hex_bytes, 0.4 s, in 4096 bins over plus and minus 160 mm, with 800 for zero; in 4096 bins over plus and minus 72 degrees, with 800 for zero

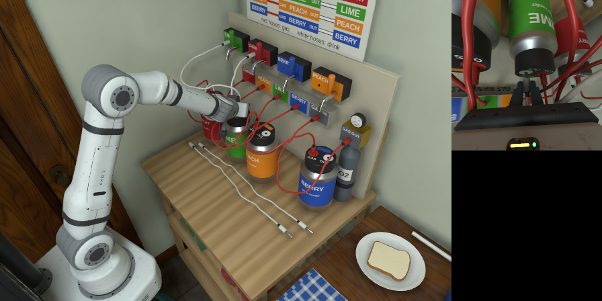R -10 705 997, 28 58 77, -94 1 34, 14. Base. Camera 966, -6 67 74, 100 9 0

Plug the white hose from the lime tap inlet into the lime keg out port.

8A8801875800800800FFF800800800
